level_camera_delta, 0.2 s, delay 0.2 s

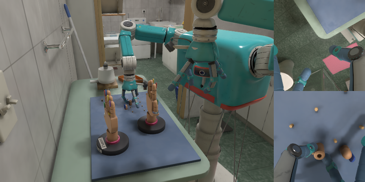R -43 488 951, 0 100 0, -90 0 -44, 14, tips 0 -13 124, 95 0 110, 0 14 124, -96 0 108. L 172 217 514, 1 100 0, -43 0 90, 47, tips 0 30 123, 95 0 110, 0 -30 123, -95 0 110. Base. Camera 526, -1 41 91, 100 1 0

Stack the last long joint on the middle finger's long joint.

R500493500500500500486t500510495i495500504m500486492r505500504 L500500500500500500501t500500500i502500498m500500500r499500499 B500500500
